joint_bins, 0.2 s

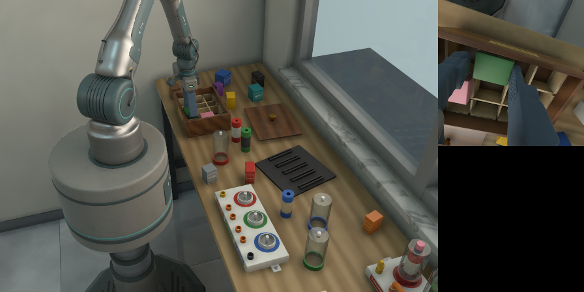R joints -63 43 116 2 22 49, 245 429 69, -1 0 -100, -21 98 0, 61. Torso joints 217. Base. Camera 249 -1014 1000, 6 78 -62, 100 -9 -1

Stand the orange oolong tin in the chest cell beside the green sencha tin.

130 112 130 122 143 130 117 128 128 128 128
